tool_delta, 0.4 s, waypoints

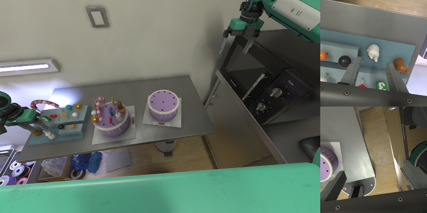R 337 285 548, -1 100 0, 100 1 7, 110. L -582 524 272, 0 100 -1, -99 0 -14, 48. Base. Camera 634, 0 79 61, 100 0 0

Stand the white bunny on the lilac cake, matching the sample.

R500500500 L495502586499499500500 B500500500
